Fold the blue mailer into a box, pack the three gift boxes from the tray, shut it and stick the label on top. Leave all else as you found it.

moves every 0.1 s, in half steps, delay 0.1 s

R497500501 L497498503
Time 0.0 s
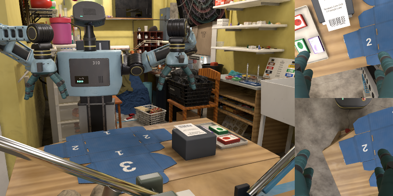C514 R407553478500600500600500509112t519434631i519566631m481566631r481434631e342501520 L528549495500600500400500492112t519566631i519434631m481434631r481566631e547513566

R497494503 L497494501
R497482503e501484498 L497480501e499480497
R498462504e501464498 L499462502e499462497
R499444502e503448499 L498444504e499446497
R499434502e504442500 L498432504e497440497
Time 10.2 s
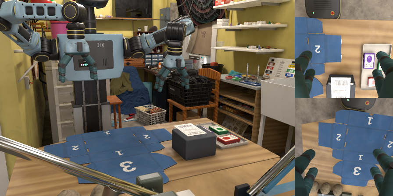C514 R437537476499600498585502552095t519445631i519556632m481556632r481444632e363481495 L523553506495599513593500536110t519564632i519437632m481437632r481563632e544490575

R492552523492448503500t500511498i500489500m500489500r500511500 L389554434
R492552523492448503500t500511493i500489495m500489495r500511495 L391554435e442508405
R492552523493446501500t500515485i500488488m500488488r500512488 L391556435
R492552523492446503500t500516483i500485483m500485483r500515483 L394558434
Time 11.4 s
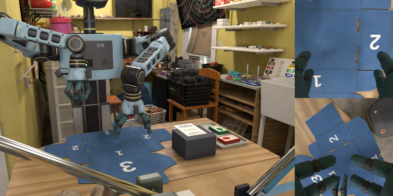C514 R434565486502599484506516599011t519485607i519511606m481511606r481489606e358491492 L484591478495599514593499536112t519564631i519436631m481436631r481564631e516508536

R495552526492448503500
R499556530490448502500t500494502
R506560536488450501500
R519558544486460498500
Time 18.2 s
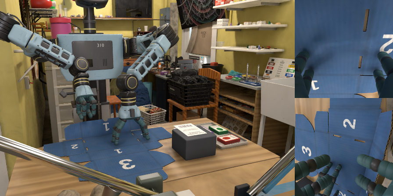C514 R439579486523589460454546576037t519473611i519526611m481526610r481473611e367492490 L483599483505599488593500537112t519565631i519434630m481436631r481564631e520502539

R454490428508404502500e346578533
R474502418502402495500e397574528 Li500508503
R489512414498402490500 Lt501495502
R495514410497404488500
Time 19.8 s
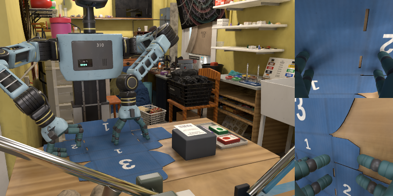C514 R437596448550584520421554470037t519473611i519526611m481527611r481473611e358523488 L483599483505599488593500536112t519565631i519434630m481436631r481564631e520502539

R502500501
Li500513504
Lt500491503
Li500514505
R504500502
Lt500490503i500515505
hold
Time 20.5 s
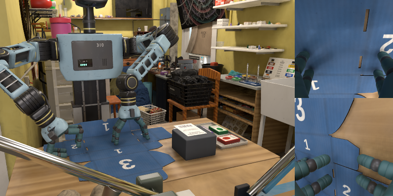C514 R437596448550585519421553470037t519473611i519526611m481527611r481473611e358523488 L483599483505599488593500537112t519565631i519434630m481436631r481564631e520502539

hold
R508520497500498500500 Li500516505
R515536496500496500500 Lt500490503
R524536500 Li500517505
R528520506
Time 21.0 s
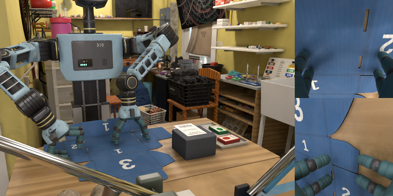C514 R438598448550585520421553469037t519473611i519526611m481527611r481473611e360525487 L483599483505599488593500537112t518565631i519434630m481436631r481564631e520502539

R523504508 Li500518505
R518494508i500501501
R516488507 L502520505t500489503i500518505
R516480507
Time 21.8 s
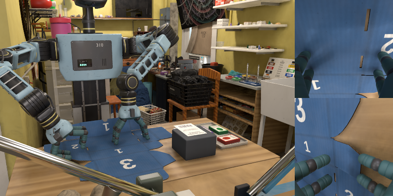C514 R441595448549585520421553468039t519473611i519528612m481529613r481473611e362522487 L483599483504599488593501537112t519565631i519436631m481436631r481564631e521502540

R554454522
R566466528t500502498m500499500r500502498 Lt500487504
R576488530t500505498i500494498m500494498r500507497
R580510532502500495500t500510495i500489495m500489495r500514492
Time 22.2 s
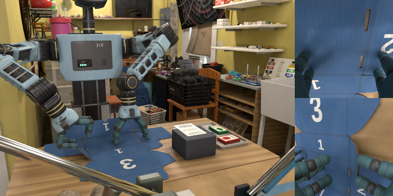C514 R446588450549585520421552468035t519473611i519525609m481525609r481474611e364519486 L483599483504599487593501537112t519565631i519436631m481436631r481564631e521502540

R578528531506500487500t500513492i500484491m500485491r500519488
R573538529508500482500t500499500i500506504m500506504r500498501
R564546527511500476500i500512507m500511507 Lt500488503
R548548524507500479500i500513508m500516509
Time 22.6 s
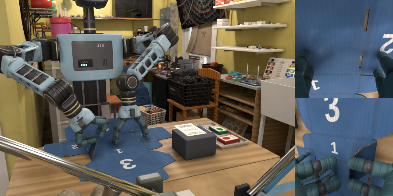C514 R459590455553582522424557469012t519483607i519512602m481512602r481488603e371522486 L483599484505599488593500537112t519564631i519435631m481436631r481564631e520502540

R516522518496500498500i500510505m500507504
R482490511482500520500t500500501i500502501m500500501r500500501 Li500519504
R462472502475502541500t500503499i500495498m500494498r500504499e499416493
R454476494474502552500t500506497i500488494m500489494r500510495e520410496 Le494506495
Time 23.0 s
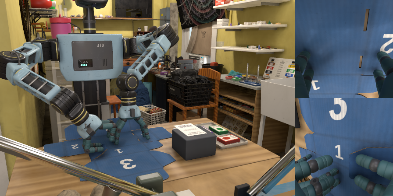C514 R464594459555581521426559469032t519477609i519525610m481524610r481478609e373525486 L483599484505599488593500537112t519564631i519435631m481436631r481564631e521502540

R456488486474502556500t500510494i500483490m500485490r500514491
R459498484476502557500t500504501i500496501m500496501r500504501 Li500519505
R463502485478504549500t500503502i500499503m500499503r500500503
R468504492482506540500t500498502m500504505
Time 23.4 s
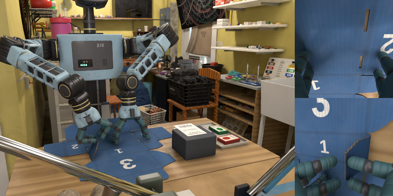C514 R456592457529595508412530463011t519484607i519512604m481512604r481489604e377512485 L483599484505599488593500537112t518564631i519435630m481436631r481564631e520502540

R471506500484506530500t500504498i500494498m500495498r500505498 Li500520505
R474508508485506524500t500508494i500488492m500488492r500512492
R475508511485506519500i500488492r500512492
R477506512486506516500t500507496i500490493m500490494r500510494
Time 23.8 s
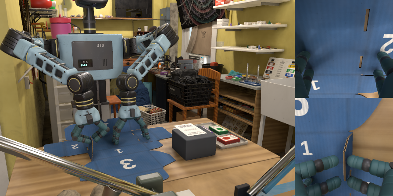C514 R450593456510599498407509464006t519487606i519510606m481510606r481490605e381507486 L483599484505599488593500537112t518564631i519435630m481436631r481564631e520502539

R481504507t500509494i500489492m500488492r500512492
R487504505495498506500t500511492i500487491m500486489r500514489 Li500521506
R490504502499494502500t500512492i500486491m500485488r500515488
R493504501501492503500m500485487
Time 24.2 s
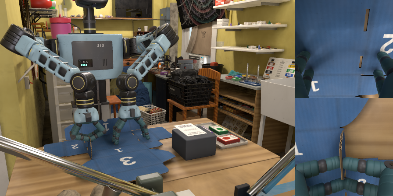C514 R447593457503600491406500465000t519491605i519504602m481505604r481496604e382504487 L483599484505599488593500537112t518564631i519435631m481436631r481564631e520502540

Ri500486490r500515487 Lt500488504
Ri500486489
Rm500485486
Li500522505
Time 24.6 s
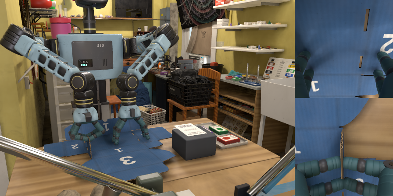C514 R446593457503600492407500463000t519492605i519504603m481505605r481496604e381504487 L483599484504599488593500537112t518564631i519435631m481436631r481564631e520502540

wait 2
R499506513498500499500
R496504523496498498500e487498499 L501522503
R493506530495498498500e481498498
R489508533493500497500e477498498
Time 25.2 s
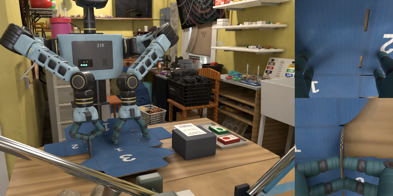C514 R446593459504599490407500462000t519492605i519504603m481505605r481496605e381503487 L483599484504599488593500537112t519564631i519436631m481436631r481564631e520502540

R487514534487500494500e472498498
R485518537484500493500e472500498
R484524539482498492500e470506497 Lt500487503i500522504
R484528541482500492500e473516496
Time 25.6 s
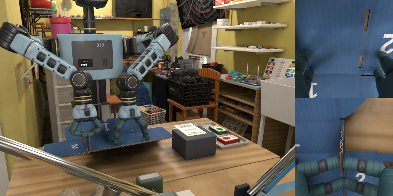C514 R444593464508598479407500462000t519492605i519504603m481505605r481496605e375501487 L483599484504599488593500536112t518564631i519436631m481436631r481564631e520502539

R488534541482506492500e478530494
R495538540481514494500e490540493
R505540537483524494500
R514542533486536496500 Lt501486504
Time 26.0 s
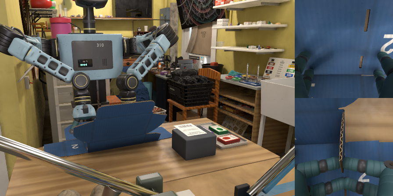C514 R443596470511594467405500469000t519492605i519504602m481505605r481496605e372505486 L483599484504599488593500537112t518565631i519436631m481436631r481564631e520502539

R522542530490544498500 Li500522505
R525540522494548499500
R520536514496536498500
R513534506500520500500
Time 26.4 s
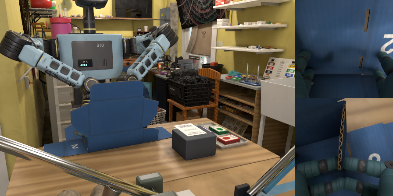C514 R446600474504591459400500491000t518492605i519504602m481505605r481496605e379509486 L483599484504599487593500536112t519565631i519436631m481436631r481564631e520502539

R506532501
R502528496 L502516505
R501524494 L510480518500502500500
L520442529502502501500t501489502i500516503m500504500r500496500
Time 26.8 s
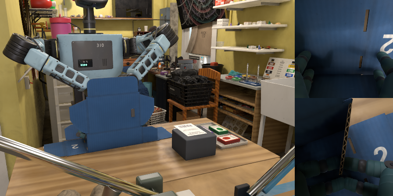C514 R447603475502591458400500497000t518492605i519505602m481505604r481496604e383512486 L483599484505599487593500536109t518562632i519437631m481436631r481564631e520502539

L546416539502500505500t500490502i500519503m500520504r500480504
L572406544505498509500t500482501i500530499m500541503r500459503
L593416547508498512500t500477499i500534495m500545499r500455499
L606428546509498513500t500512497i500481496m500489497r500511497
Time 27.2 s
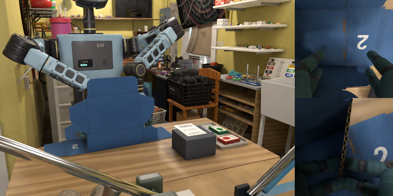C514 R447603475502591458400500497000t518492605i519505602m481505604r481496604e383512486 L493584492501599489593504537051t519539635i519472635m481467635r481533635e532494552

L617448538m500473496r500527496e576512598
L624468528506500507500e567536588
L623494501e549548557
L611512478
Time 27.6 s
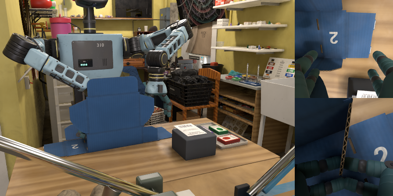C514 R447603475502591458400500497000t518492605i519505602m481505604r481496604e383512486 L510577497496600492593507537098t519559632i519444632m481444632r481556632e541496564

L576516473i500497499
L540510481
hold
hold
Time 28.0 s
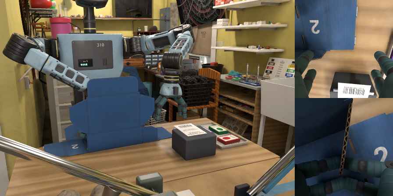C514 R447603475502591458400500497000t518492605i519505602m481505604r481496604e383512486 L522579493495600493593507537104t519560632i519440631m481440631r481559631e545501567

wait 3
L500502496
L499504493
L500504491
hold
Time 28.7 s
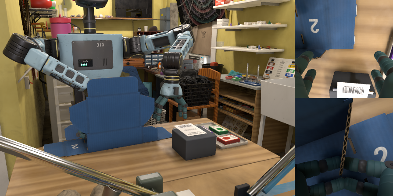C514 R447603475502591458400500497000t518492605i519505602m481505604r481496604e383512486 L522579493496600492593507537104t519560632i519440631m481440631r481560631e544501567

hold
hold
R500520491493500501500
R500518491482500501500
hold
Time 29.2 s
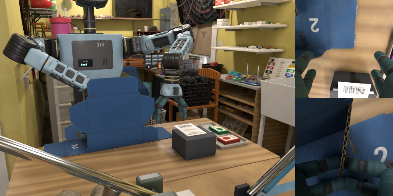C514 R447603475502590456400500497000t519492605i519505602m481505604r481496604e384512486 L522579493496600492593507537104t519560632i519440631m481440631r481560631e544501566

R499518493491500500500
L499502497
Ri500484488m500485489r500514489
hold
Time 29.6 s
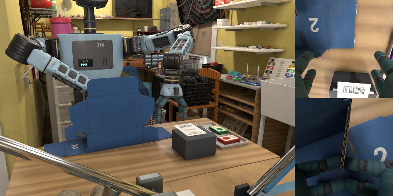C514 R447603475501587451400500497000t519492605i519505603m481505602r481496603e385512486 L522580493496600492593507537104t519560632i519440631m481440631r481560631e544501566

hold
R499516493t500509494i500487491m500488493r500512493
R499516493500498500500t500506496i500490495m500491496r500508496
R501516494508498502500t500504498i500494498m500494499r500505499
R499518493517498501500t500502500i500496500m500497501r500503501
R499522493526500501500t500501500i500498501m500498502r500501502
R499522493528500502500t500501501i500499502m500499502r500501502
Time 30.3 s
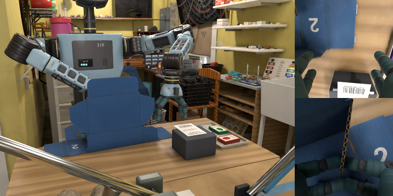C514 R447603475502589454400500497000t519492606i519505604m481506604r481496604e384512486 L522580493496600492593507537104t519560632i519440631m481440631r481560631e544501566

R498522495522500501500t500500501i500500503r500500502
Rm500500502
Rm500500503r500499503
Ri500500501m500501503
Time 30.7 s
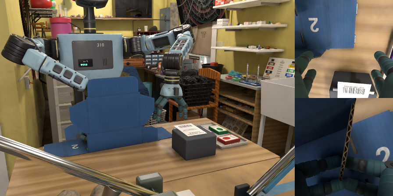C514 R447604475502594466400501497000t519491607i519506605m481506603r481495604e381513486 L522580492496600492593507537104t519560632i519440631m481440631r481560631e544501566

Rm500501504
Rt500500501i500500501r500498504
Rt500503498i500495497m500496500r500503500
Rt500508494i500488491m500489495r500510495
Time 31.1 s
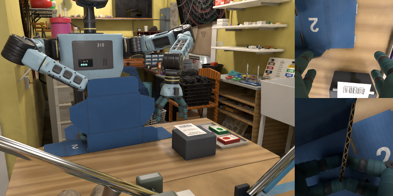C514 R447604475502594467400501497000t519491607i519507606m481506603r481495603e381513486 L522580492496600492593507537104t519560632i519440631m481440631r481560631e544501566

R497516497496500500500t500512489i500483484m500484489r500515489
R497516497491500500500m500484489r500515489
R497516497487500500500t500512490i500484485r500515489
R497516497484500501500
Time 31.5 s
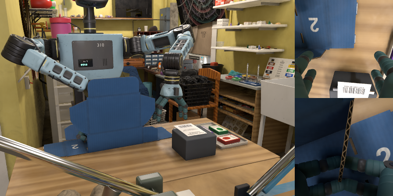C514 R447604475502594465400501497000t519492606i519505605m481505602r481496602e381513486 L522580492496600493593507537104t519560632i519440631m481440631r481560631e544501566

R497516497484500501500
hold
hold
hold
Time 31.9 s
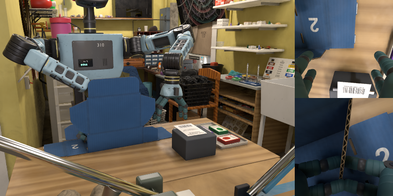C514 R447604475501591460400500497000t519493606i519505606m481505601r481496601e383513486 L522580492496600492593507537104t519560632i519440631m481440631r481560631e544501566

hold
L498544495
L495582491
L486582507498498499500
L471552529496498498500e510524511
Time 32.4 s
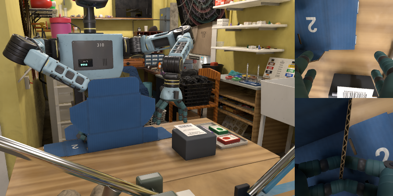C514 R447604475501591460400500497000t519493606i519505606m481505601r481496601e383512486 L522587492496600493593507537104t519560632i519440631m481440631r481560631e544505563

L450522547491500496500e518514532
L429508553487500494500
L406504536487500494500
L392504510489500495500
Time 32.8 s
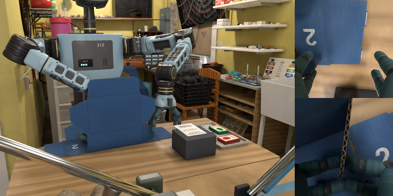C514 R447604475501591460400500497000t519493606i519505606m481505601r481496601e383513486 L514592499498599487592506538104t519560632i519440631m481441631r481560631e546506568

L396502472
L413502445496502500500m500497499
L440500429
L465498438t500496500i500505500m500503499r500496500
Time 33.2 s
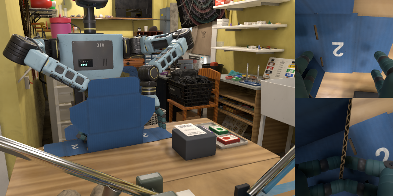C514 R447604475501591460400500497000t519493606i519505606m481505601r481496601e383513486 L499592496500599484593506537104t519560632i519440631m481442632r481560631e542506560

L484478482e490488489
L498458534500500500500i500505500m500504500r500496500e514468528
L508442574502500501500t500497500i500505500m500504500r500496500e533464561
L517442593505500502500t500497500r500496500
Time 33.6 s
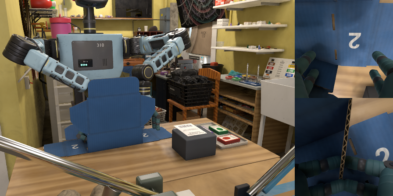C514 R447604475501591460400500497000t519493606i519505606m481505601r481496601e383513486 L495589491500599483593507537095t519556632i519445631m481445631r481556631e538505556

L526460602511500505500t500497500
L532480609516500507500t500493500i500512501m500512501r500489501
L537494611519500511500t500484501i500527500m500527500r500474500
L537502611517500510500t500497500i500506500m500505500r500495500
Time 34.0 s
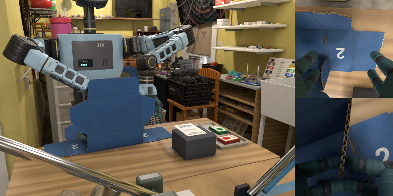C514 R447604475501591460400500497000t519493606i519505606m481505601r481496601e383513486 L499582507498599487593507537087t519552632i519449631m481449631r481551632e546502570

L530524597t500505499i500492499m500492499r500507499
L520546577502500501500t500509499e522550578
L509574548487500494500e515564558
L500586520478500490500e507568527
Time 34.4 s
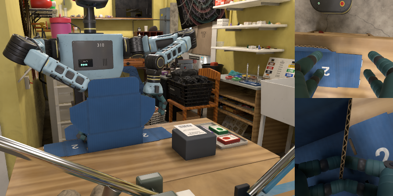C514 R447604475501591460400500497000t519493606i519505606m481505601r481496601e383513486 L504585524493600493592509537081t519550631i519453632m481453632r481548632e551507585

L503566484
L510532454493500497500
L520506432502500501500
L521494421507500503500
